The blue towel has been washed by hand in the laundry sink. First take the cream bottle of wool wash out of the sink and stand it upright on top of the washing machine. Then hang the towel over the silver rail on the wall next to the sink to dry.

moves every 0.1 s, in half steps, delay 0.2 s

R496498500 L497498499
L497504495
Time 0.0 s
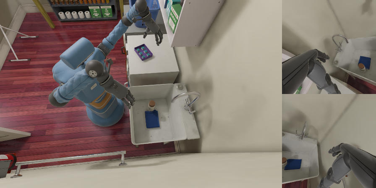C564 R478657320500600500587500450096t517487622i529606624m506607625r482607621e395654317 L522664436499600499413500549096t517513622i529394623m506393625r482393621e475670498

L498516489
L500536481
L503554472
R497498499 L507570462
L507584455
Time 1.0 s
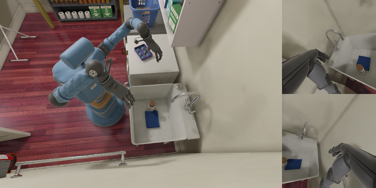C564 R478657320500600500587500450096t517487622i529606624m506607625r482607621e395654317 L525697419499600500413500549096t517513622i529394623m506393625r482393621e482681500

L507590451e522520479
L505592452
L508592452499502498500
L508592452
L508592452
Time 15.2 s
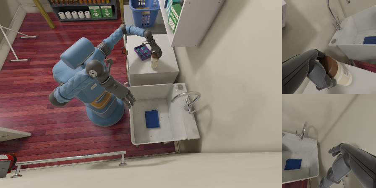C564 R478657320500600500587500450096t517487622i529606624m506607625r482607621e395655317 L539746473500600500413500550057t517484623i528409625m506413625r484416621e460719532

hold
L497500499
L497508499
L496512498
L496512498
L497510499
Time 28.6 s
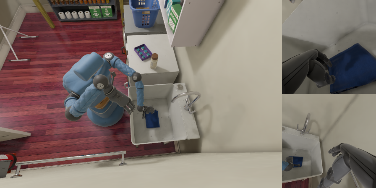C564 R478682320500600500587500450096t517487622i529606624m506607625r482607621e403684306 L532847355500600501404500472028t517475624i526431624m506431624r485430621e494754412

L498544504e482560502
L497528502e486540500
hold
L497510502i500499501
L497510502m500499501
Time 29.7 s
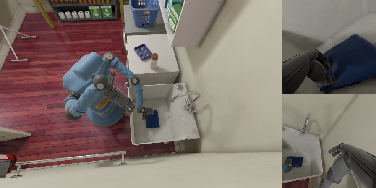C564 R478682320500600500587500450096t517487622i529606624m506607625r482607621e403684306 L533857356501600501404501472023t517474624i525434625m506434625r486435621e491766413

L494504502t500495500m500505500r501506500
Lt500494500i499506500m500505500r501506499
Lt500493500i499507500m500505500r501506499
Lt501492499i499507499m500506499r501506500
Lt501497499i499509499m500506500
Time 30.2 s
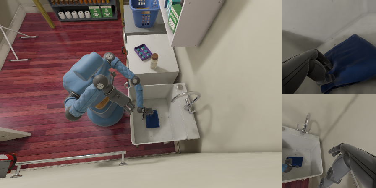C564 R478682320500600500587500450096t517487622i529606624m506607625r482607621e403684306 L533857356501600500404501472014t516470625i525439626m506440625r487443621e491766413

Li499507499m500506500r500505500
Li500504499m500506500r501506500
L492506503499500503500m500507499
Rt500501501i500499501m500498500r500498500 Lt501493499i499506498m500502499
Rt500507502i499493501m500493500r501493500 L492494503t502483495i499512496m500504497e500512507
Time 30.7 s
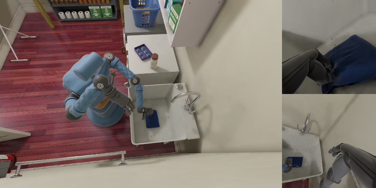C564 R478682320500600500587500450096t517487622i529606623m506607625r482607621e403684306 L533857356501600500404501472010t516471624i524444626m506446626r487451622e491766413

Rt500511502i499489501m500488500r501488500 L492480503t503477493i499515495m500506497e507506515
Rt500509501i499493501m500489500r501490500 L494460502t502482495i499512496m500505498e514486515
Rt500506500i500495500m500495500r500495500 L497436499t502486496i499509497
Rt500499500i500499500m500499500r500498500 L498420501t502488497
Rt500504501i500495500m500499500 L499414503t501489497i499509497
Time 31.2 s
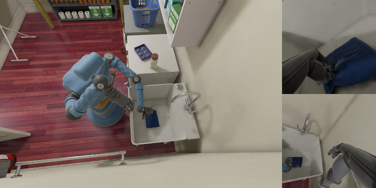C564 R478682320500600500587500450080t517498624i528596625m506595625r483595621e403684306 L532849356500600500404500472004t516467624i524446625m506446625r487452621e495763417

Rt500501500i500501500m500499500 L498406501t501490497i499508497
Rt500506500i500498500 L498396501t501491498i499508498m500504498e516438514
Rt500504500m500499500 L498390501e513432513
Rt500504500i500498500m500499500 L498388501i499507498e510438512
R501500502503500498500t500497500i500501500 L498390501e506442513
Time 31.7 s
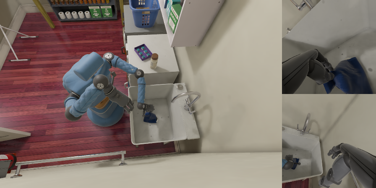C564 R478682320500600500587500450075t517502624i528593625m506594625r483594621e403684306 L532823356500600500404500472004t516467624i524447626m506446625r487452621e501746422

R505500504506500494500 L498388501500502500500e503442512
R508502505512498490500 L496388500497504499500e502442518
R512504504516498488500 L493388500494508499500e501444521
R515506505518498484500m500501500 L493388500494512499500e500444526
R517506508518498484500 L488388500493514497500t501491498
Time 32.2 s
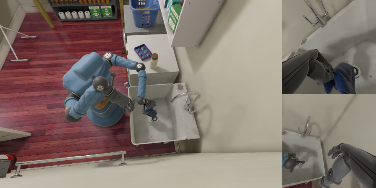C564 R481683320506599508587499451077t517500624i528594625m506594625r483594621e402686303 L532793355501600498403500476004t516468624i524448625m506446625r487452621e502729428

R518506505518498484500 L486388500491518496500
R518504505520498483500 L485388498487522499500
R516506506520498483500 L483390496486524497500m500504499e497458540
R516506506521498484500 L482390497485526495500e495458536
R519506507519498485500 L481390496483528496500e494462535
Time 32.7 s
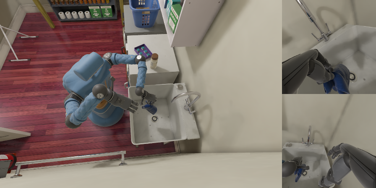C564 R486685322521594526588493452078t517499624i528594625m506594625r483594621e401693295 L528763354502599488400501494003t516467624i524449625m506446625r487452621e502716438

R519506507518498484500 L482390497485528498500i500505498m500504498e494468535
R517508508518498484500 L482392497485528498500t501491498e493474530
R518508505520498483500 L482392497483526496500m500504498e493478523
R518508505520498483500 L482390497485526495500e492480521
R518506505518498484500 L482388497485528495500e490478518
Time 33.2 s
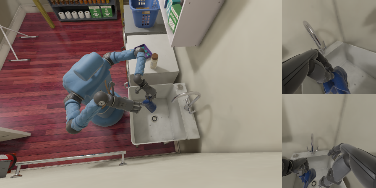C564 R492687325534584543587489452078t517499624i528594625m506594625r483594621e401701288 L523734352500596473402506519002t516467624i524449625m506447625r487452621e500706448

R516508506519498485500 L481390496483528496500e490480511
R519508507521498484500 L483394496483528496500e492484505
R519508507518498484500 L485404498486524497500
R516506506516498485500 L485416498486520497500
R510504505514498489500 L487438499489516498500
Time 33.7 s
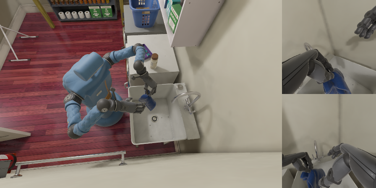C564 R498689326545569557586485452078t517499624i528594625m506594625r483594621e401710283 L519705351495592460410514542002t517466624i524449625m506447625r487452621e497700451

R508502505511498491500 L493458500494510499500
R504500502 L496478500497504499500
hold
hold
hold
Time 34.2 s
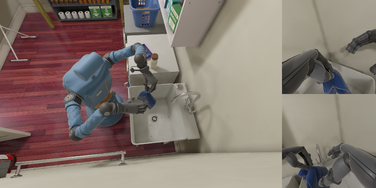C564 R501690327548561563586483451078t517499624i528594625m506594625r483594621e401714281 L517695350493589456414517548002t517466624i524449625m506447625r487452621e496699450

hold
hold
R498496504 L499498503
hold
L498498504
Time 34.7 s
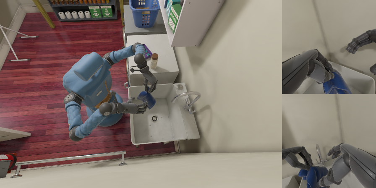C564 R501690327548561563586483451078t517499624i528594625m506594625r483594621e401714281 L517696350493589456414517548002t517466624i524449625m506447625r487452621e496699451

hold
hold
hold
hold
hold
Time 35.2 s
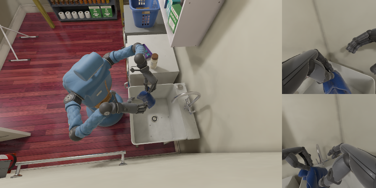C564 R501690327548561563586483451078t517499624i528594625m506594625r483594621e401714281 L517696350493589456414517548002t517466624i524449625m506447625r487452621e496699451

hold
hold
hold
hold
hold
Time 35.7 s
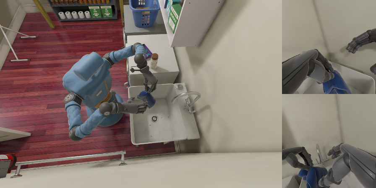C564 R501690327548561563586483451078t517499624i528594625m506594625r483594621e401714281 L517696350493589456414517548002t517466624i524449625m506447625r487452621e496699451

hold
hold
R497496502
hold
hold
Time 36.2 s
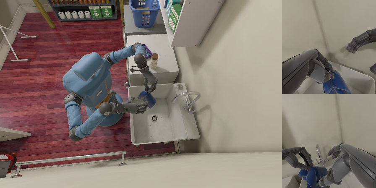C564 R501690327548561563586483451078t517499624i528594625m506594625r483594621e401714281 L517696350493589456414517548002t517466624i524449625m506447625r487452621e496699451

hold
hold
hold
hold
hold
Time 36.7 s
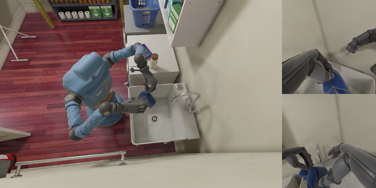C564 R501690327548561563586483451078t517499624i528594625m506594625r483594621e401714281 L517696350493589456414517548002t517466624i524449625m506447625r487452621e496699451

hold
hold
hold
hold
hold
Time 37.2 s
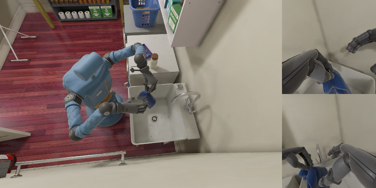C564 R501690327548561563586483451078t517499624i528594625m506594625r483594621e401714281 L517696350493589456414517548002t517466624i524449625m506447625r487452621e496699451

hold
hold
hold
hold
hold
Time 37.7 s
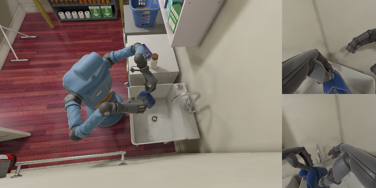C564 R501690327548561563586483451078t517499624i528594625m506594625r483594621e401714281 L517696350493589456414517548002t517466624i524449625m506447625r487452621e496699451

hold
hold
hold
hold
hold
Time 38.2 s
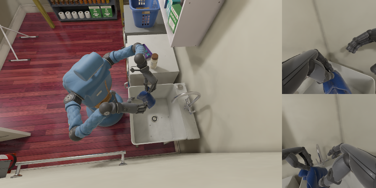C564 R501690327548561563586483451078t517499624i528594625m506594625r483594621e401714281 L517696350493589456414517548002t517466624i524449625m506447625r487452621e496699451

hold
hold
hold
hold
L498490501
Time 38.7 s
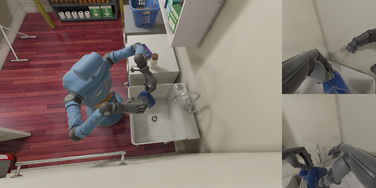C564 R501690327548561563586483451078t517499624i528594625m506594625r483594621e401714281 L517696350493589456414517548002t517466624i524449625m506447625r487452621e496699451

L498450501
L497408502
L495388503e451446448
L497402502e448452448
L498444501e467476467
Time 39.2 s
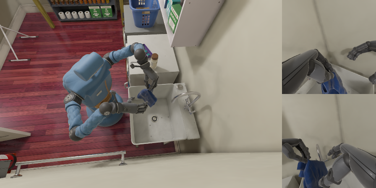C564 R500690327548561563586483451078t517499624i528594625m506594625r483594621e401714281 L517680350493589456414517549001t516466624i524449625m506447625r487452621e489691444

L501498502
L502556503
L500596504
L499612506e552558552
L495612503e542554544
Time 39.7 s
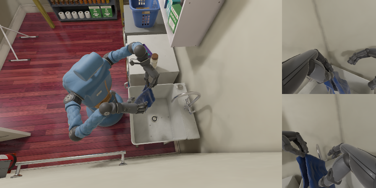C564 R501690327548561563586483451078t517499624i528594625m506594625r483594621e401714281 L518685350493589456414517548001t516465624i524450625m506447625r487452621e492694446

L495610503500502500500e537554536
L497544502e516526514
L498444501e485478476
L496374500e462446451
L494360502
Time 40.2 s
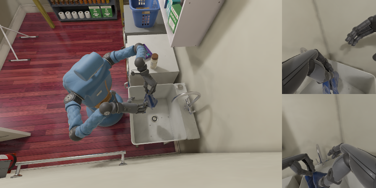C564 R501690327548561563586483451078t517499624i528594625m506594625r483594621e401714281 L518700350493589455414518549001t516465624i524450625m506447625r487452621e497700452

L497422502e477478453
L498534501
L504602502
L500572504
L495518503
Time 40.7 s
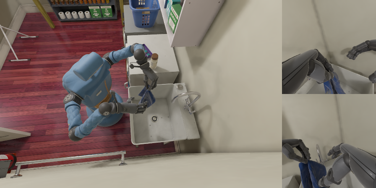C564 R501690327548561563586483451078t517499624i528594625m506594625r483594621e401714281 L518693350493589456414517549000t516465624i524450625m506447625r487452621e496700448

hold
hold
hold
hold
hold
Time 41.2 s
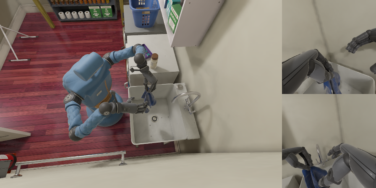C564 R501690327548561563586483451078t517499624i528594625m506594625r483594621e401714281 L517696350493589456414518549000t516465624i524450625m506447625r487452621e497701450

hold
hold
hold
hold
hold
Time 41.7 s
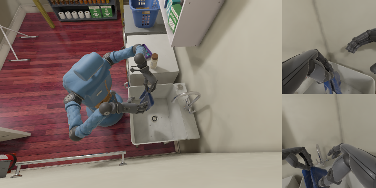C564 R501690327548561563586483451078t517499624i528594625m506594625r483594621e401714281 L517696350493589456415517549000t516465624i524450625m506447625r487452621e497701450

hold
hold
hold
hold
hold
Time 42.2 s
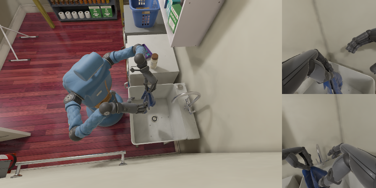C564 R501690327548561563586483451078t517499624i528594625m506594625r483594621e401714281 L517696350493589456415517549000t516465624i524450625m506447625r487452621e497701450

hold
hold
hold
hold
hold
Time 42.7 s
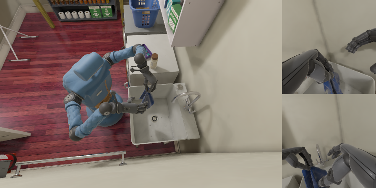C564 R501690327548561563586483451078t517499624i528594625m506594625r483594621e401714281 L517696350493589456415517549000t516465624i524450625m506447625r487452621e497701450

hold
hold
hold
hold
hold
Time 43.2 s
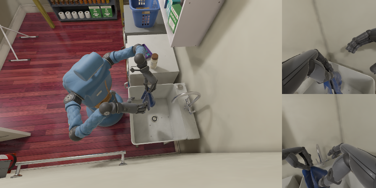C564 R501690327548561563586483451078t517499624i528594625m506594625r483594621e401714281 L517696350493589456415517549000t516465624i524450625m506447625r487452621e497701450

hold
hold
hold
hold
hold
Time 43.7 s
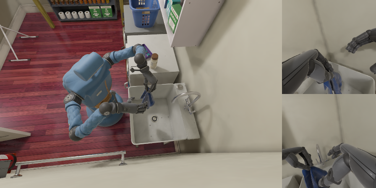C564 R501690327548561563586483451078t517499624i528594625m506594625r483594621e401714281 L517696350493589456415517549000t516465624i524450625m506447625r487452621e497701450

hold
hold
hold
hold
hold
